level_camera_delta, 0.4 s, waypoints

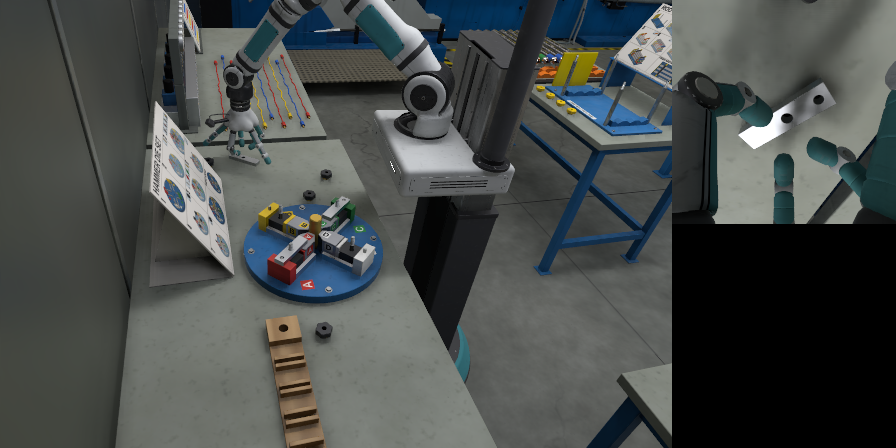R -238 797 1350, 0 100 0, 38 0 92, 40, tips 0 -28 133, 113 -37 129, 16 23 132, -16 22 133, -113 -36 129. Base. Camera 835, 5 62 78, 100 -8 0

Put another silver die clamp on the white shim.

R503536506500501500500t500500500i500500500m500500500r500500500l501500500
